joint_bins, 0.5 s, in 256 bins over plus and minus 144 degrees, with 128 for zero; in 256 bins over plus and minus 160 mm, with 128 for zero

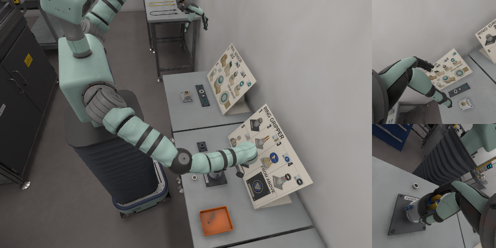R joints 39 54 -39 54 143 -132 -88, 404 -422 111, 1 2 -100, -71 70 1, 57, tips 13 3 105, 18 71 106, 4 73 106. L joints 122 48 -84 93 121 -98 102, 476 39 545, 0 0 -100, -100 0 0, 81, tips 13 10 103, 18 -89 104, 3 -90 105. Torso joints 417. Base. Camera 88 -750 960, 26 57 -78, 92 -39 2

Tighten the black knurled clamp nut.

111 136 139 145 119 167 150 117 129 142 127 128 121 127 128 122 127 128 128 128 128 128 128 128 255 128 128 128 128 128 128 128 128 128 128 128 128 128
